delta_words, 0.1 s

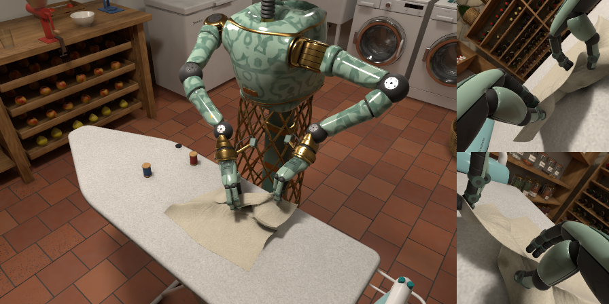R 26 700 693, 27 94 -22, -18 -18 -97, 32, tips 13 18 104, 18 61 105, 3 64 105. L 131 668 678, -20 95 -23, 62 31 72, 0, tips 12 -33 105, 16 -43 105, 4 -43 106. Camera 1618, 0 61 80, 100 0 0

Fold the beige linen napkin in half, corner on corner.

R down 1 tipaway 0 open 1t500499500i500501500m500499500 L right 0t502483494i501510496m500506497
